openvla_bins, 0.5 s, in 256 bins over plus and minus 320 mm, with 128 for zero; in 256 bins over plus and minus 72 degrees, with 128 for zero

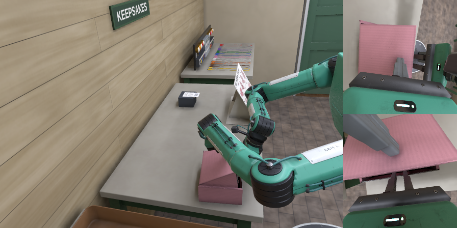R 302 217 1162, -28 81 51, 19 -47 86, 20. L 238 168 1147, 45 60 66, 89 -22 -41, 0. Base. Camera 861, -8 -88 -46

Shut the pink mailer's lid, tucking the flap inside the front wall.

130 128 128 128 128 128 46 132 135 131 128 128 128 1 128 128 128
